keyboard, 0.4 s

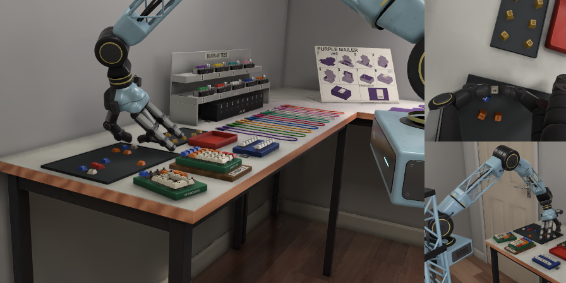R -201 321 1275, 15 93 33, 95 -5 -31, 17, tips 0 -21 158, 30 123 159, 0 19 160, -30 122 159. Camera 340, 1 24 97, 100 -4 0

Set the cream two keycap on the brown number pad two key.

> a1 f17 i1 q2 j1
